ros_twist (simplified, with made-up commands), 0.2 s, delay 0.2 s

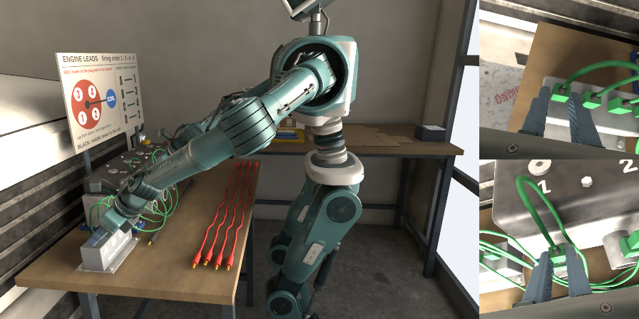R 527 171 145, 71 0 -70, -1 -100 -1, 17. L 570 409 90, 70 -2 -71, -1 -100 1, 24. Base. Camera 117 1041 512, 13 -94 -31, -99 -13 -2

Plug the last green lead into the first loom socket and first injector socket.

right_twist: {linear: {x: 0.000, y: 0.000, z: 0.000}, angular: {x: 0.00, y: 0.00, z: 0.00}}
right_gripper: {position: 0.000}
left_twist: {linear: {x: 0.000, y: 0.000, z: 0.000}, angular: {x: 0.00, y: 0.00, z: 0.00}}
left_gripper: {position: 0.024}
cmd_vel: {linear: {x: 0.000, y: 0.000}, angular: {z: 0.00}}
